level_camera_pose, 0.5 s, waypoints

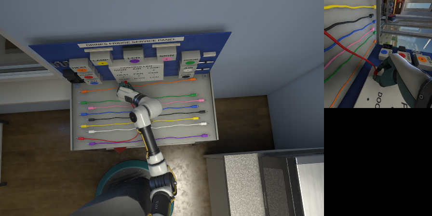R -168 1180 320, -11 59 80, -99 -1 -13, 0, tips 17 38 124, 16 58 126, 6 45 63, -10 43 56, -22 42 51. Base. Camera 1270, 0 98 18, 100 0 0
R458795330489559580401499487000t500500500i500500500m500500500r500500500l500500500 B500500500

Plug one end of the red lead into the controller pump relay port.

R458795333489557581401499487000t504538479i508461477r500500499
